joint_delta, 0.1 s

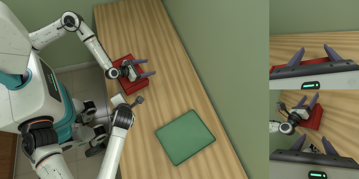R joints 124 74 -115 124 -62 58 41, 404 -177 994, 20 57 -80, 11 -82 -56, 73. L joints 108 -5 -131 89 -145 66 126, 647 -35 932, 92 -2 -39, -2 -100 0, 90. Torso joints 314. Base. Camera 353 -449 1685, 17 39 -91, 89 -46 -3

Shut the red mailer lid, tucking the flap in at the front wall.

R500498503492505505494460 L500499496503492501501460 B500500500
